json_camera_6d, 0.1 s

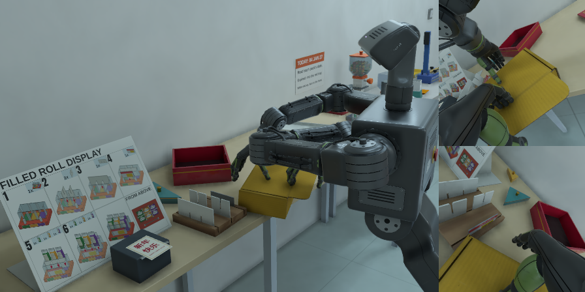R 107 109 1619, 13 97 20, -92 4 39, 96, tips 16 -16 122, 21 106 124, 4 106 125, -12 106 122, -27 101 104. L 289 121 1560, -2 92 40, 93 16 -33, 70, tips 15 -4 124, 20 -89 125, 4 -89 125, -12 -90 121, -28 -92 108. Base. Camera 740, -5 -94 -34
{"right": {"position": [0.107, 0.109, 1.619], "rotation": [-0.371, 0.239, -0.897, -0.919, 0.044, 0.391], "gripper": 0.096, "thumb": [0.016, -0.016, 0.122], "index": [0.021, 0.106, 0.124], "middle": [0.004, 0.106, 0.125], "ring": [-0.012, 0.106, 0.122], "little": [-0.027, 0.101, 0.104]}, "left": {"position": [0.289, 0.121, 1.560], "rotation": [0.372, -0.361, 0.855, 0.928, 0.164, -0.334], "gripper": 0.070, "thumb": [0.015, -0.004, 0.124], "index": [0.020, -0.089, 0.125], "middle": [0.004, -0.089, 0.125], "ring": [-0.012, -0.090, 0.121], "little": [-0.028, -0.092, 0.108]}, "base": [0.000, 0.000, 0.000]}

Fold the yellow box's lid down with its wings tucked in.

{"right": {"position": [0.103, 0.110, 1.626], "rotation": [-0.371, 0.236, -0.898, -0.919, 0.044, 0.392], "gripper": 0.096, "thumb": [0.015, -0.010, 0.124], "index": [0.021, 0.106, 0.124], "middle": [0.004, 0.107, 0.126], "ring": [-0.012, 0.107, 0.122], "little": [-0.028, 0.104, 0.102]}, "left": {"position": [0.284, 0.121, 1.569], "rotation": [0.369, -0.359, 0.857, 0.929, 0.133, -0.345], "gripper": 0.068, "thumb": [0.015, -0.004, 0.124], "index": [0.021, -0.088, 0.126], "middle": [0.004, -0.087, 0.126], "ring": [-0.012, -0.090, 0.121], "little": [-0.028, -0.093, 0.108]}, "base": [0.001, 0.000, 0.000]}
